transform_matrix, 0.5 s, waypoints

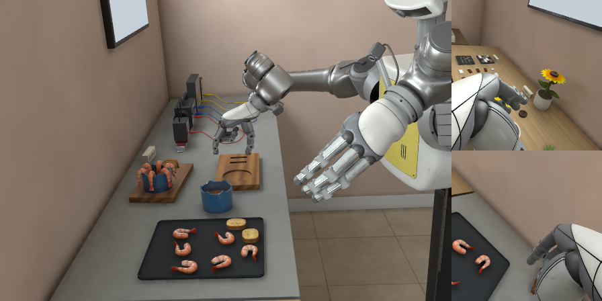R 514 -206 248, 13 -14 -98, 99 -8 14, 51, tips 11 4 134, 16 96 136, 6 47 80, -11 43 72. L 461 415 446, 65 -38 -65, -49 -87 3, 104, tips 9 10 133, 25 -112 135, 6 -113 135, -11 -113 131. Camera 675 1113 756, -10 -93 -36, -99 13 -7
right matrix: 0.093 0.987 0.129 0.514 0.988 -0.075 -0.135 -0.206 -0.124 0.140 -0.982 0.248; gripper: 0.051; thumb: 0.011 0.004 0.134; index: 0.016 0.096 0.136; middle: 0.006 0.047 0.080; ring: -0.011 0.043 0.072
left matrix: 0.579 -0.488 0.653 0.461 -0.302 -0.872 -0.385 0.415 0.757 0.025 -0.652 0.446; gripper: 0.104; thumb: 0.009 0.010 0.133; index: 0.025 -0.112 0.135; middle: 0.006 -0.113 0.135; ring: -0.011 -0.113 0.131

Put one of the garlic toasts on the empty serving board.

right matrix: 0.207 0.974 -0.093 0.520 0.742 -0.218 -0.634 -0.193 -0.637 0.062 -0.768 0.123; gripper: 0.049; thumb: 0.011 0.006 0.134; index: 0.017 0.096 0.136; middle: 0.007 0.047 0.080; ring: -0.011 0.043 0.071
left matrix: 0.578 -0.490 0.653 0.461 -0.302 -0.872 -0.386 0.415 0.758 0.026 -0.652 0.446
